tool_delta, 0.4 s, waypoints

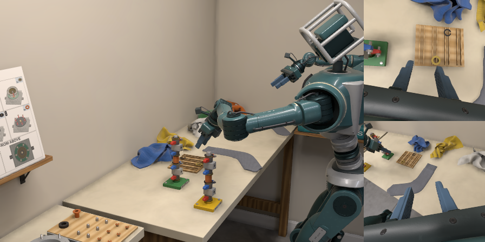R 464 458 2150, -80 57 -19, -22 1 97, 43. L 82 647 1812, -41 86 30, 57 -1 82, 42. Base. Camera 1605, 0 29 96, 100 0 0

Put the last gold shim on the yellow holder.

R500500500500500500500 L488547600509500486500 B500500500
